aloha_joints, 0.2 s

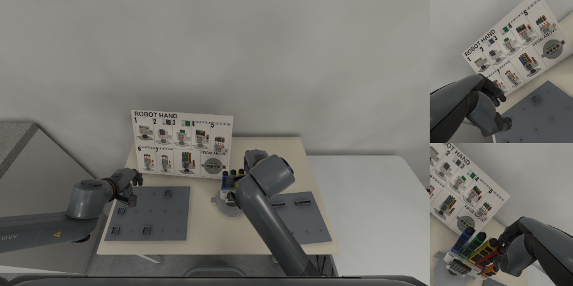R joints -12 13 -38 130 -21 -83 36, 421 -113 248, 1 -2 -100, 100 -4 2, 16, tips 16 31 123, 25 64 124, 6 64 123, -14 43 56. L joints 22 92 -80 131 -9 -42 103, 395 276 179, 0 0 -100, -100 1 0, 33, tips 17 -22 123, 26 -71 125, 6 -71 125, -13 -41 67. Torso joints 852. Base. Head 0 53. Camera 123 0 799, 61 0 -79, 0 -100 0
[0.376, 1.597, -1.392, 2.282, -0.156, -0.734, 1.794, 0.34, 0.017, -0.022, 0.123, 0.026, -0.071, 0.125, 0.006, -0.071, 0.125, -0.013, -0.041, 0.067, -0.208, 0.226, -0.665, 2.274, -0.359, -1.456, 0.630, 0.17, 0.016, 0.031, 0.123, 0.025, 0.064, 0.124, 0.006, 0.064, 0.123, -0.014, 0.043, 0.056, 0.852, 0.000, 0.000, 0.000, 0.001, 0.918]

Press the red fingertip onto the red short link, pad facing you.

[0.376, 1.599, -1.392, 2.283, -0.156, -0.734, 1.794, 0.34, 0.017, -0.022, 0.123, 0.025, -0.071, 0.125, 0.006, -0.072, 0.125, -0.013, -0.041, 0.066, -0.200, 0.221, -0.664, 2.279, -0.355, -1.475, 0.622, 0.02, 0.019, 0.056, 0.113, 0.024, 0.052, 0.120, 0.006, 0.052, 0.119, -0.014, 0.043, 0.056, 0.852, 0.000, 0.000, 0.000, 0.001, 0.918]
